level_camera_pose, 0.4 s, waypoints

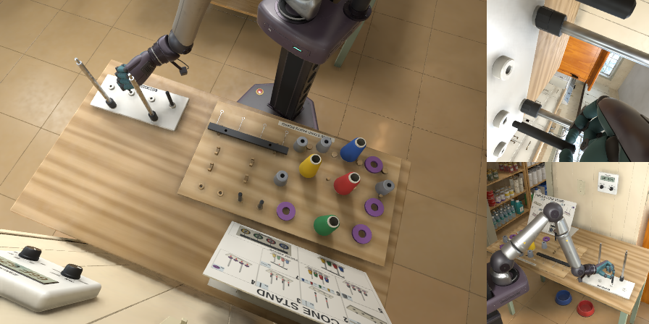R -386 760 562, -93 32 17, -19 -3 -98, 1, tips 18 34 106, 19 57 108, 6 45 66, -10 42 59, -22 41 53. Base. Camera 871, 2 94 34, 100 -2 0
R403690391407532517481497402001t500500500i500500500m500500500r500500500l500500500 B500500500

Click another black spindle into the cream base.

R403691391407533517481497402000t501503498i501497499l501500499
